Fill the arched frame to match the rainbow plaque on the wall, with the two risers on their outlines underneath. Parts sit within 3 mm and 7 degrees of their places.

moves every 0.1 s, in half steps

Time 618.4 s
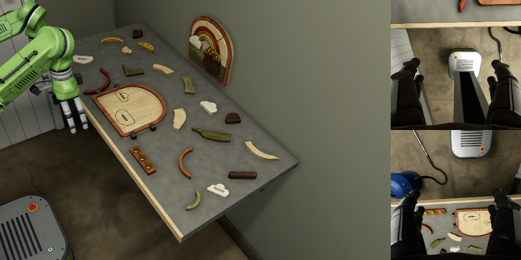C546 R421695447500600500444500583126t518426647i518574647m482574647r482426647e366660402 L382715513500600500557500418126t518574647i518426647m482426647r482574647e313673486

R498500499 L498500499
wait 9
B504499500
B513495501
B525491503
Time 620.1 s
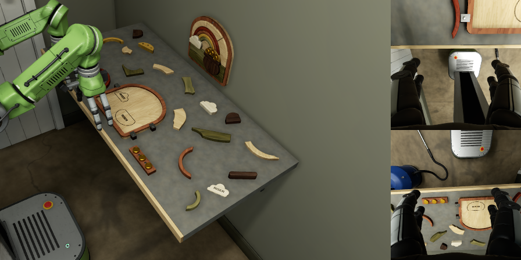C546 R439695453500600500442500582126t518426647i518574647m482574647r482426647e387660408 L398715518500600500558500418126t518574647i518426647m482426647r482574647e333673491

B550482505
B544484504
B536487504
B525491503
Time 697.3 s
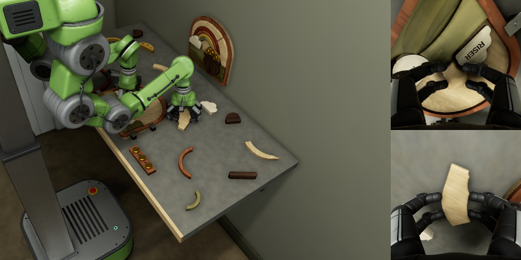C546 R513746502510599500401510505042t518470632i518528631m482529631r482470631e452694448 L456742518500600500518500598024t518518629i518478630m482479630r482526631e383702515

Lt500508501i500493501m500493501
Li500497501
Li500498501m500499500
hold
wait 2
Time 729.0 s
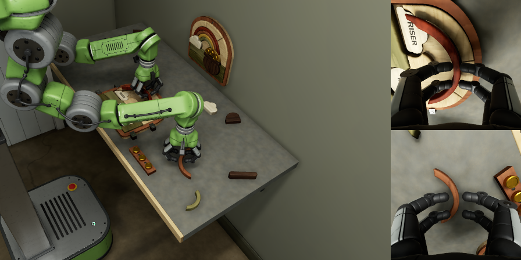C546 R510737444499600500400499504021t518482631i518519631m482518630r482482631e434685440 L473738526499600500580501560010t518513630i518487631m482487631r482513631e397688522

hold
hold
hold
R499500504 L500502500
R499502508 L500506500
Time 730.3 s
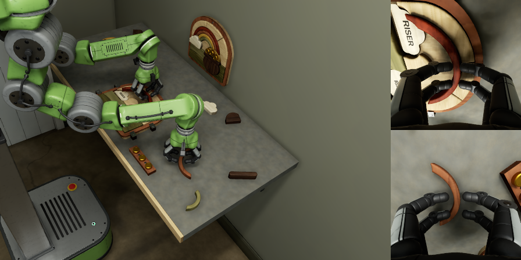C546 R511741446499600500400499503021t518482631i518519631m482518630r482482631e435687441 L473740526500600499580500560010t518513630i518487631m482487631r482513631e397689522

R497508501 L498502499
R497510501
R498510499 L496502501
R498508499t500503500i500498500m500498500r500502500
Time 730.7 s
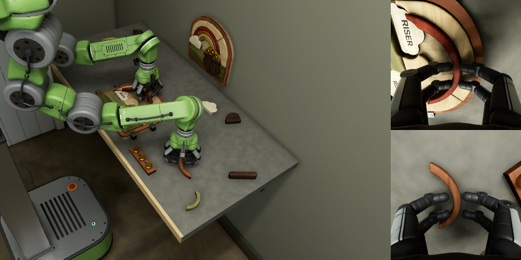C546 R511744446499600500400499503021t518482631i518519631m482518630r482482631e435688441 L473741526500600499580500560010t518513630i518487631m482487631r482513631e397689522

Rt500506500i500495500m500495500r500505500 L497504501
R496500501 L498504499
Rt500504500i500495500m500495500r500505500 L499504502
Rt500503500i500495500m500495500r500505500 L502500505
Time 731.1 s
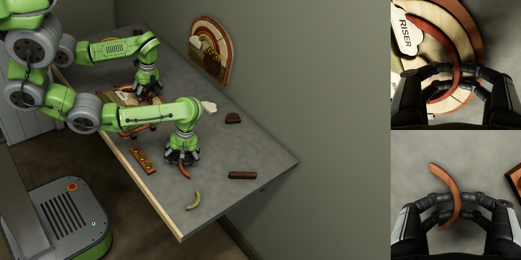C546 R511745446499600500400499503011t518487631i518514631m482514630r482486631e434688441 L473742526500600500580500560010t518513630i518487631m482487631r482513631e397690522

Rt500498500i500499500m500498500r500502500
Rt500500498i500496498m500497498r500504498 L499500502
Rt500503496i500492495m500493495r500508495
Rt500506496i500490494m500490494r500511493
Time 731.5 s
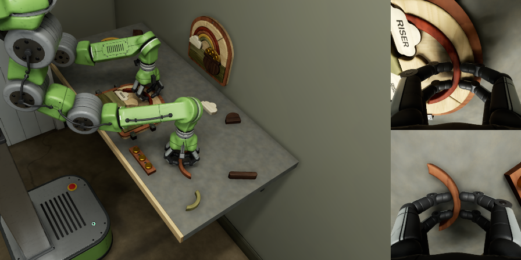C546 R511745446499600500400499503011t518486630i518513631m482514631r482487631e434688441 L474742527500600499580500560010t518513630i518487631m482487631r482513631e397690522

hold
Rr500510494
Lt500495497i500509495m500509495r500491495
R498490499i500491495 Lt500498499i500503498m500503498r500497498
R498482499 Lt500501500i500499500m500499500r500501500
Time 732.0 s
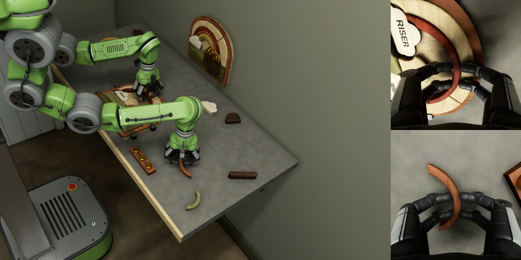C546 R511744446499600500400499503011t518486630i518513631m482514630r482487631e434688441 L474742527500600499580500560010t518513630i518487631m482487631r482513631e397690522

R497478501
R497476503 Lt500503500i500498500m500498500r500503500
R495476509500506500500 L497498501t500502500i500497500m500498500
R491478518500518500500 L496496501i500497500m500498500r500503500
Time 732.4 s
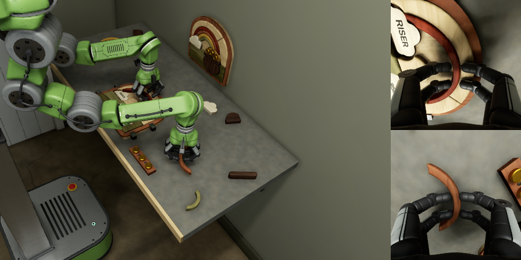C546 R511739447499600500400499505011t518486630i518513631m482514630r482487631e434686441 L474742527500600500580500560014t518516630i518486631m482485631r482515631e397690522

R484474541500536500500 L496492501
R474472563500554500500 L497486501t500502501i500498500m500498500r500502500
R463480587500574500500 L495478509500498500500t500503501i500497500m500497500r500503500
R455492603500588500500 L487476519500494500500
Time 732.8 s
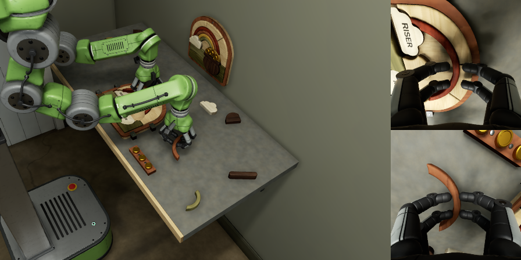C546 R505735463500600500413500550011t518486630i518513631m482514630r482487631e432687444 L473739528500600500579500561020t518518631i518482631m482482631r482518631e397689522

R451498610500596500500 L475484540500486500500
R448498611502600501500 L465492562500480500500
R446498610502600501500 L453498585500474500500
R443498609502598501500 L445500602500468500500
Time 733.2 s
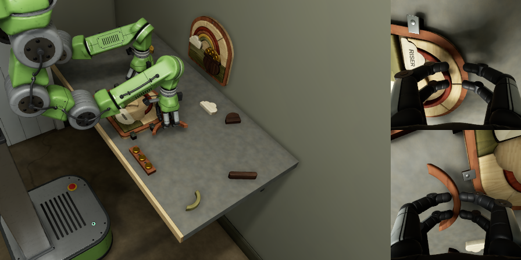C546 R494735486500600500469500595011t518486630i518513631m482514630r482487631e429692449 L465737543500600499568500573022t518519631i518481631m482481631r482519631e392690526

R441500608502598501500 L441500608500466500500
R437500607502600501500 L439500612502464501500
R436498605502600501500 L440498610502464501500
R435498600502598501500i500491496r500511493e501506539 L442498611502466501500
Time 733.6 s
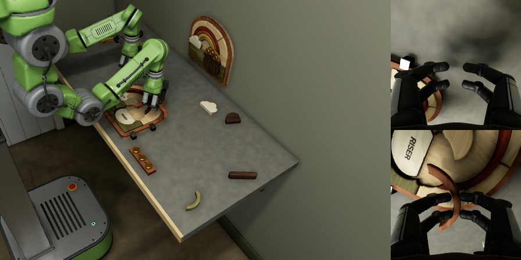C546 R482735507500600500533500594011t518486630i518513631m482514630r482487631e429696456 L454737564501600499549500587022t518519631i518481631m482481631r482519631e385692533

R442498588502586501500e498496535 L442500611502466501500
R449500573502572501500e499502534 L441500608501464503500e495498521
R461506550503552499500e502504520 L441498608499464502500e494492542
R477512530503534499500 L443498609500466500500
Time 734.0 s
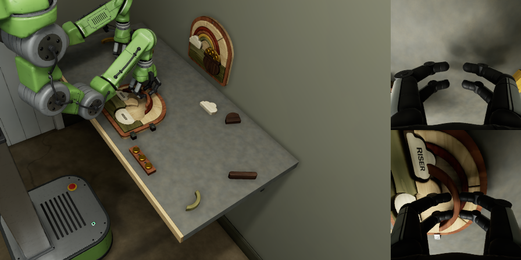C546 R471736524501600500578500562011t518486630i518513631m482514630r482487631e428696463 L440737592501600499521501598022t518519631i518481631m482481631r482519631e382691542

R489510513502516501500 L443496609502466501500
L441498607502466501500
R499498497 L443498607502466501500
L444498605502466501500
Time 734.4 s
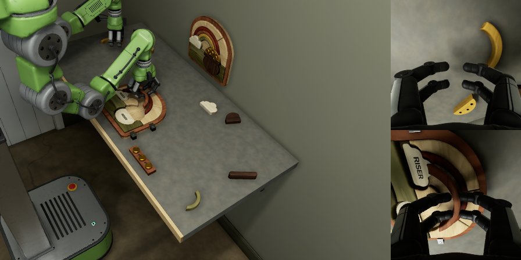C546 R470737525500600500581500558011t518486630i518513631m482514630r482487631e428697463 L428737616501600499495501600022t518519631i518481631m482481631r482519631e381688554

L448500594502468501500
L458502578502474501500
L470510555504482501500
L482518532502490501500
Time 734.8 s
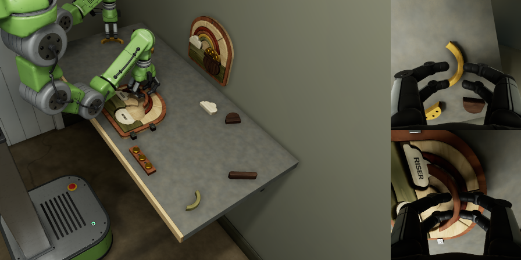C546 R470737525500600500581500559011t518486630i518513631m482514630r482487631e428697463 L420740631500600499478501598022t518519631i518481631m482481631r482519631e381685565

L492514512502496501500
L497504501503498499500
hold
hold
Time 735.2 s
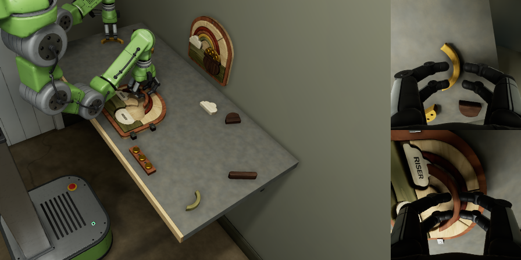C546 R470737525500600500581500559011t518486630i518513631m482514630r482487631e428697463 L419741632501600500477500597022t518519631i518481631m482481631r482519631e380685566

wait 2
L501496496
R499500496
hold
L499498496
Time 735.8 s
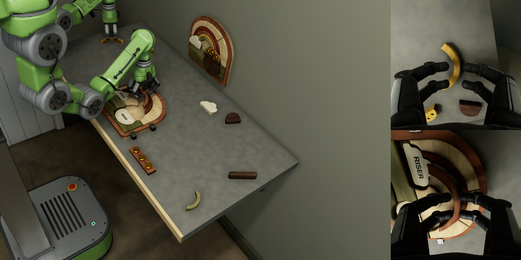C546 R470737524500600500581500559011t518486630i518513631m482514630r482487631e428697463 L419741632501600500477500597022t518519631i518481631m482481631r482519631e380685565

hold
hold
R501500498500502500500 L501498498500504500500
R501504498i500492496m500489493r500511493 L503502497500510500500
R501506498 L505506498500512500500
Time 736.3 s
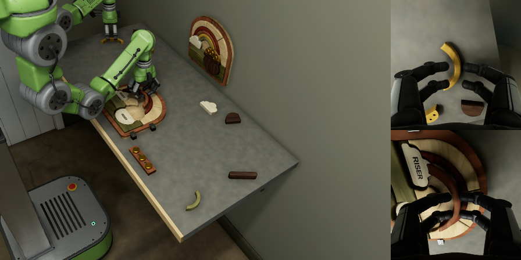C546 R470738525500600500582500558011t518486630i518513631m482514630r482487631e428697463 L420742632501600500481500598022t518519631i518481631m482481631r482519631e380685565

R499506497 L505508498500512500500
R499504497 L503508497502508501500
R499504497 L499508497502504501500
R501504498 L499508497t500497500i500502500m500502500r500498500
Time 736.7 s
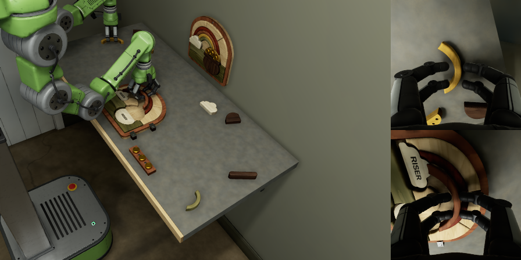C546 R470739525500600500582500558011t518486630i518513631m482514630r482487631e428698463 L420744632500600500486500599022t518519631i518481631m482481631r482519631e381685565

R499506497 L499504497t500494500i500505500m500505500r500495500
R499508497 Li500505500m500505500r500495500
R499508496 Li500505500m500505500r500495500
R501506498 L499498497t500497500i500505500m500505500r500495500
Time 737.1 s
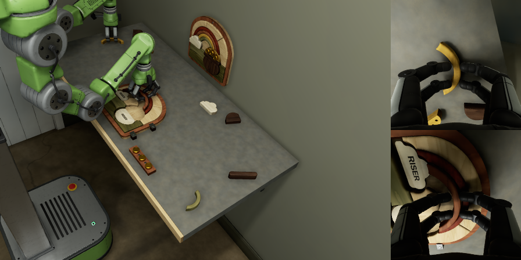C546 R470741525500600500582500558011t518486630i518513631m482514630r482487631e428698463 L420744632500600500486500599012t518514631i518485631m482486631r482514631e381685565

R503504499 Lt500502500i500501500m500501500r500495500
R504500501 Lt500501499i500502499m500502499r500498499
R504500501 Lt500498497i500506496m500506496r500494496
Lt500495497i500510494m500510494r500491494
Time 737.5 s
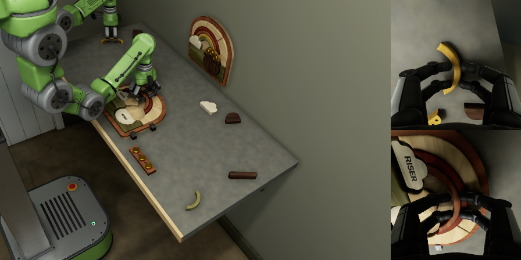C546 R471741525500600500582500558011t518486631i518513631m482514630r482487631e428699463 L420744632500600500486500599012t518514630i518486631m482486631r482514631e381685565

Lt500494496i500512493m500512493r500489493
hold
hold
Rt500504498i500495498m500493496r500507496 L501490498
Rt500501500i500499500m500499500r500501500 L501482498
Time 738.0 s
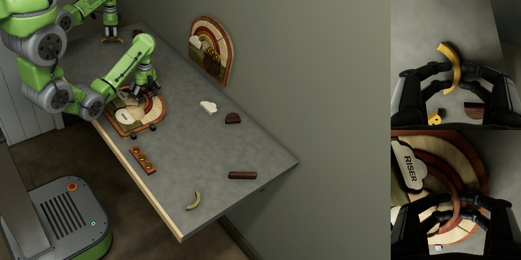C546 R471741525500600500581500558011t518486631i518513631m482514630r482487631e428699463 L420744632500600500486500599012t518514630i518486631m482486631r482514631e381685565

Rt500499500i500501500m500501500r500499500 L501476498
Rt500498500i500502500m500502500r500498500 L499474496
Rt500497500i500503500m500503500r500497500 L502476488500502500500
R499496496i500503500 L509476475500506500500
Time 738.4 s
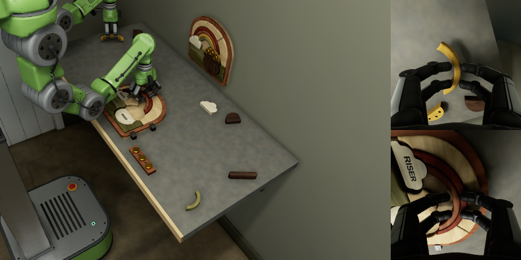C546 R471741525500600500582500558015t518483631i518515631m482515630r482485631e428699463 L421739631500600500487500599012t518514630i518486631m482486631r482514631e381684565

R505486487500496500500t500499500i500503500 L518474453500512500500
R512480477500490500500t500499500i500503500m500502500r500498500 L528470432500520500500
R526482456500482500500t500497500i500504500m500504500r500496500 L538480405499526502500
R540486435500472500500 L546492387497530501500
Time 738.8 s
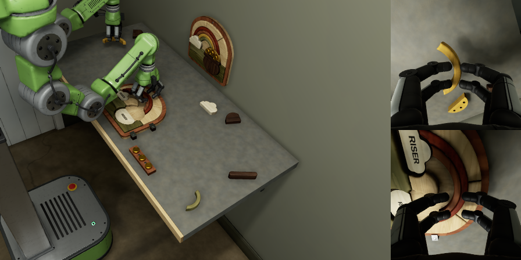C546 R475738519500600500575500566021t518481631i518518631m482518630r482482631e429697461 L428734615500600500503500600012t518514630i518486631m482486631r482514631e381687556

R551494414500462500500 L550498382498532499500
R561498398500454500500 L550500382500532500500
R564500391500450500500 L550500382500532500500
R561500388498450499500 L550500382498532499500
